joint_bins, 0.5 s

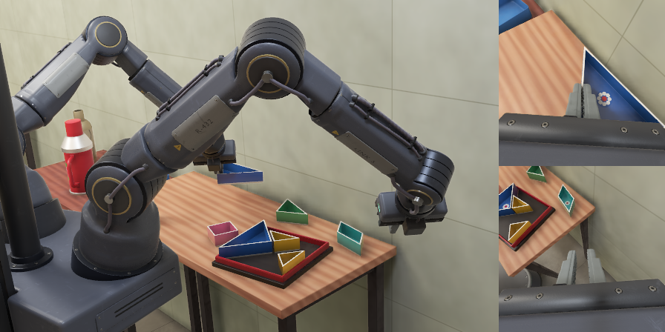R joints 67 34 12 83 33 59 60, 421 -526 842, 54 46 -70, 64 -77 0, 16. L joints -17 64 5 84 88 -55 123, 624 98 784, 56 41 -72, 59 -81 0, 2. Torso joints 454. Camera -597 -1005 1375, 73 59 -34, 61 -79 -7

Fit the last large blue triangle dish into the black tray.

128 128 128 128 128 128 128 37 125 114 127 166 73 164 133 1 128
